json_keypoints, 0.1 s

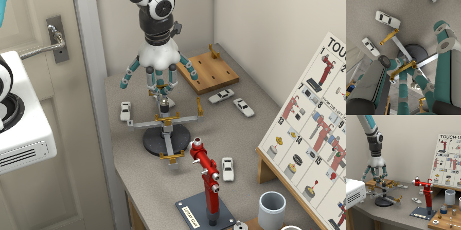R 471 69 130, 1 3 -100, -27 -96 -3, 9, tips 0 -13 146, 89 -29 145, 7 9 147, -7 9 146, -92 -30 144. Base. Camera 68 -989 1030, 28 70 -66, 91 -41 -4
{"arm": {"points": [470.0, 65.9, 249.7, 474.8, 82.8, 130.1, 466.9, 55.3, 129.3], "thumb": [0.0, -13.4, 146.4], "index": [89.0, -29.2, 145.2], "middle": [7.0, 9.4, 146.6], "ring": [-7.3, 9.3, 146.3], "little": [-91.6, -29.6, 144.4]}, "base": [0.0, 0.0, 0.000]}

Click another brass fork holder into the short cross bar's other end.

{"arm": {"points": [469.3, 66.5, 243.3, 472.8, 79.3, 123.6, 467.3, 60.1, 123.1], "thumb": [0.0, -2.3, 140.2], "index": [88.7, -29.1, 145.3], "middle": [4.1, 0.8, 142.5], "ring": [-4.3, 0.7, 141.7], "little": [-91.2, -29.4, 144.6]}, "base": [0.0, -0.1, 0.000]}
